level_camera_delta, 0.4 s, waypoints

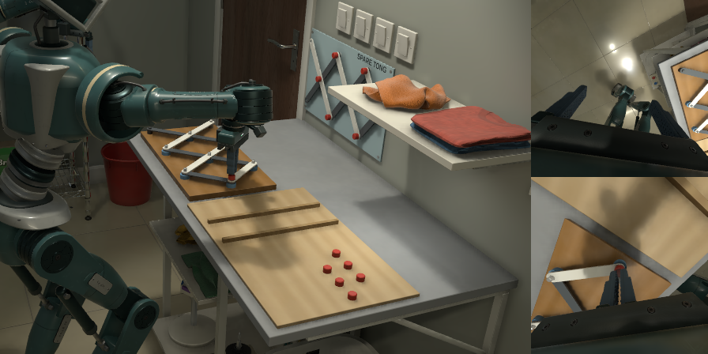R -38 791 1756, 0 100 0, -34 0 -94, 6. L -561 609 2118, 0 100 0, 96 0 -27, 110. Base. Camera 862, 3 42 91, 100 -7 0

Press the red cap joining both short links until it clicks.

R500505500500501500494 L500500500 B500500500
